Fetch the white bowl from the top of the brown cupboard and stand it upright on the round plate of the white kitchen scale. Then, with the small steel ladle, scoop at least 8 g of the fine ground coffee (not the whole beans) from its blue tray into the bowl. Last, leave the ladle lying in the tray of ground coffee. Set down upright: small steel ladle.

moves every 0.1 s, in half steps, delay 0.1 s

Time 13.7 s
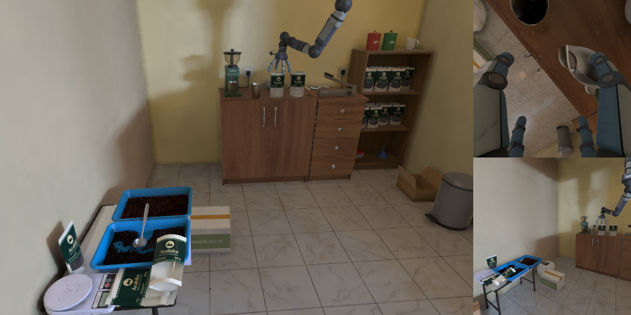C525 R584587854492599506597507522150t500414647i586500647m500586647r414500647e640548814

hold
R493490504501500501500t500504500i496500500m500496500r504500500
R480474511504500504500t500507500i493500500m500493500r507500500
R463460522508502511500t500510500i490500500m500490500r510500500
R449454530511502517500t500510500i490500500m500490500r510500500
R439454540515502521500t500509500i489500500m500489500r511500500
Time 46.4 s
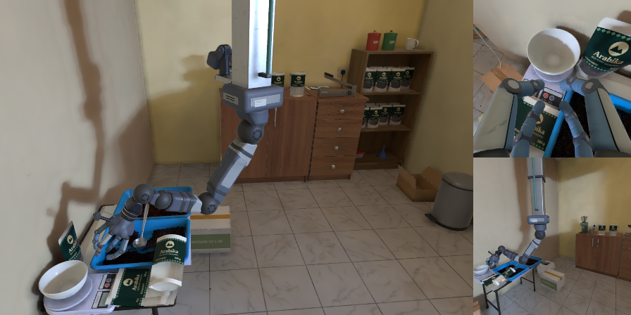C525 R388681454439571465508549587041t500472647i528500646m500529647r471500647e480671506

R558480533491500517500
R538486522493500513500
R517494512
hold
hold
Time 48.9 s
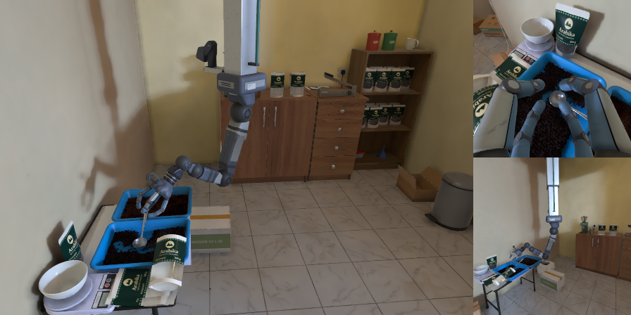C525 R406677510443562446483556581040t500472647i528500646m500528647r472500647e482677585

B563466532
B563466532
B561467531
B559468530
B557469530
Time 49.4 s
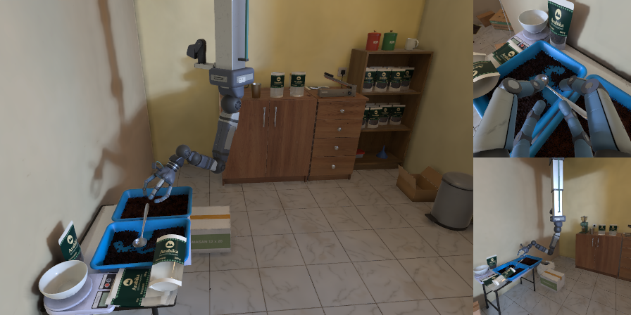C525 R405677536450562439473556579040t500472647i528500646m500528647r472500647e471677619

B554470528
B551472526
B547474524
B543476522
B538479520
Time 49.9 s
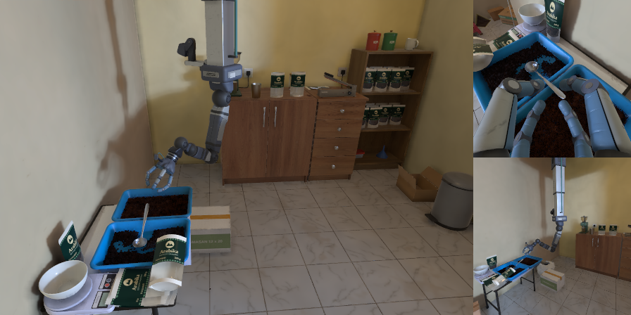C525 R402677557456562434465556575040t500472647i528500646m500528647r472500647e460677645

B533482517
B528484514
B522487512
B516490509
B509492506
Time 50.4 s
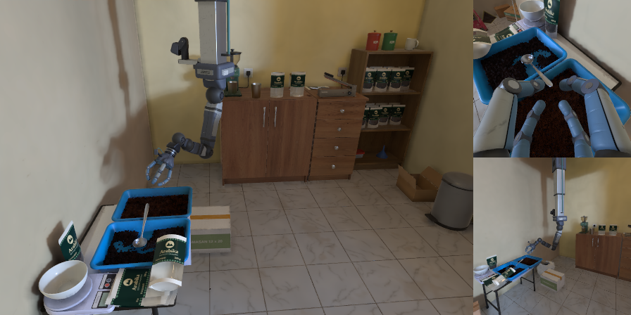C525 R399677569460562432461556573040t500472647i528500646m500528647r472500647e453677659

hold
hold
hold
hold
hold
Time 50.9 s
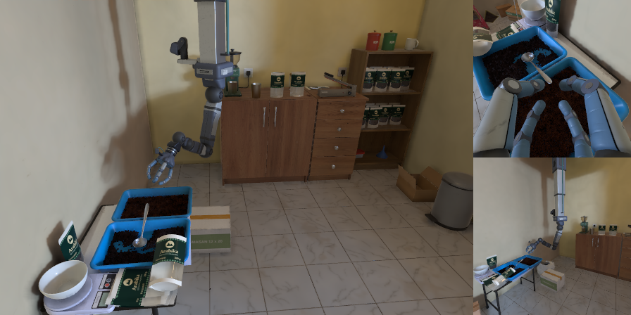C525 R400677569461562432460556573040t500472647i528500646m500528647r472500647e453677660

hold
hold
R492508494497498506500
R489518491494494508500
R492520491493490504500
